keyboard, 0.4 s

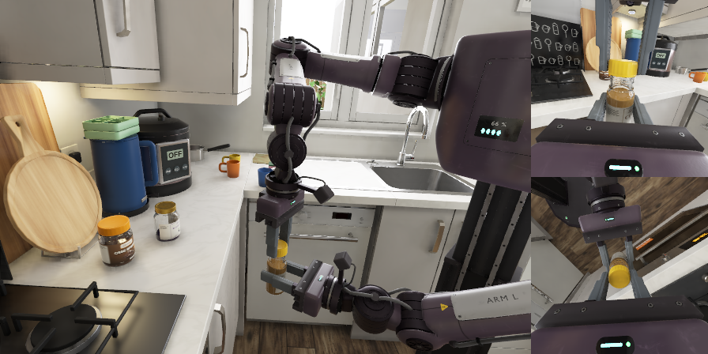R 41 329 493, -1 100 0, -55 0 -83, 38. L 32 395 498, -88 0 48, 48 0 88, 42. Camera 477, 2 34 94, 100 -4 0

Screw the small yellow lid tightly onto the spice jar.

R> a5 r1 w1 x10 L> x10
